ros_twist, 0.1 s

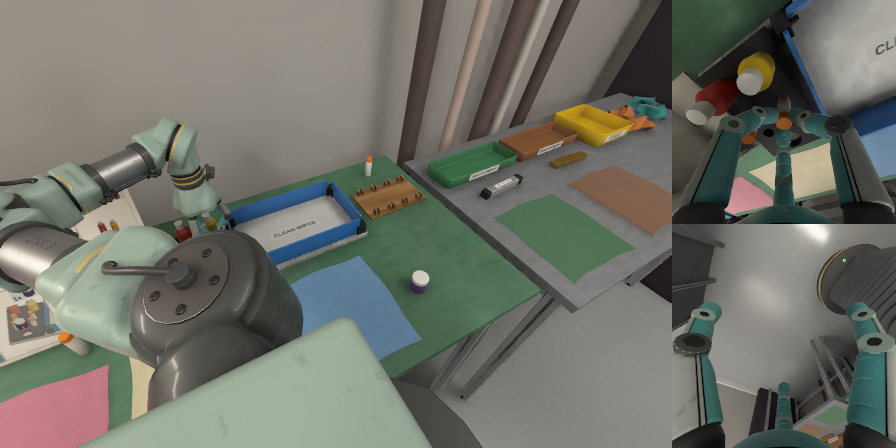R 265 -536 341, 0 0 -100, 0 100 0, 142, tips 0 -82 147, 71 41 147, -71 41 147. L 34 653 86, -1 -3 -100, 100 -2 -1, 15, tips 0 15 146, 13 -8 147, -14 -9 146. Base. Head 62 45. Camera 61 73 618, 33 62 -71, 88 -47 0

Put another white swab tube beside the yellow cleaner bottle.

right_twist: {linear: {x: 0.000, y: 0.000, z: 0.000}, angular: {x: 0.00, y: 0.00, z: 0.00}}
right_gripper: {position: 0.142}
right_thumb: {thumb_x: 0.000, thumb_y: 0.000, thumb_z: 0.000}
right_index: {index_x: 0.000, index_y: 0.000, index_z: 0.000}
right_middle: {middle_x: 0.000, middle_y: 0.000, middle_z: 0.000}
left_twist: {linear: {x: 0.000, y: -0.002, z: -0.013}, angular: {x: 0.00, y: 0.00, z: 0.00}}
left_gripper: {position: 0.000}
left_thumb: {thumb_x: 0.000, thumb_y: 0.000, thumb_z: 0.000}
left_index: {index_x: 0.000, index_y: 0.000, index_z: 0.000}
left_middle: {middle_x: 0.000, middle_y: 0.000, middle_z: 0.000}
cmd_vel: {linear: {x: 0.000, y: 0.000}, angular: {z: 0.00}}
head: {pan: 0.00, tilt: 0.00}
